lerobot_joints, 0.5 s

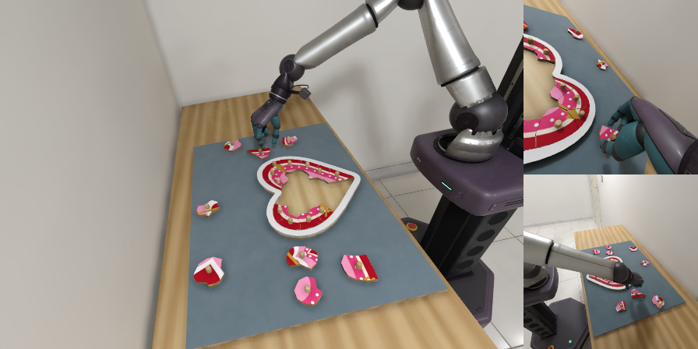R joints 63 41 43 90 5 34 -56, 568 -217 71, 0 1 -100, 95 32 0, 14, tips 15 26 125, 15 68 126, 7 43 74, -10 40 66, -21 39 59. Torso joints 565. Base. Camera 673 514 561, -7 -76 -64, -98 18 -11
{"j1.pos": 63.0, "j2.pos": 40.8, "j3.pos": 42.8, "j4.pos": 89.8, "j5.pos": 4.9, "j6.pos": 33.8, "j7.pos": -55.9, "grip.pos": 15, "thumb_x.pos": 14.9, "thumb_y.pos": 26.1, "thumb_z.pos": 124.6, "index_x.pos": 15.2, "index_y.pos": 67.9, "index_z.pos": 125.5, "middle_x.pos": 6.6, "middle_y.pos": 43.0, "middle_z.pos": 73.8, "ring_x.pos": -9.6, "ring_y.pos": 39.9, "ring_z.pos": 66.3, "little_x.pos": -21.1, "little_y.pos": 39.1, "little_z.pos": 59.4, "t1.pos": 564.7, "forward.pos": 0.0, "left.pos": 0.0, "turn_left.pos": 0.0}

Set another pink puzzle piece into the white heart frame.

{"j1.pos": 56.4, "j2.pos": 43.2, "j3.pos": 34.9, "j4.pos": 85.6, "j5.pos": 3.7, "j6.pos": 28.3, "j7.pos": -46.5, "grip.pos": 15, "thumb_x.pos": 14.8, "thumb_y.pos": 25.8, "thumb_z.pos": 124.6, "index_x.pos": 15.0, "index_y.pos": 67.8, "index_z.pos": 125.4, "middle_x.pos": 6.6, "middle_y.pos": 43.3, "middle_z.pos": 73.8, "ring_x.pos": -9.6, "ring_y.pos": 40.0, "ring_z.pos": 66.3, "little_x.pos": -20.9, "little_y.pos": 39.0, "little_z.pos": 59.3, "t1.pos": 564.7, "forward.pos": -0.1, "left.pos": -0.1, "turn_left.pos": 0.0}
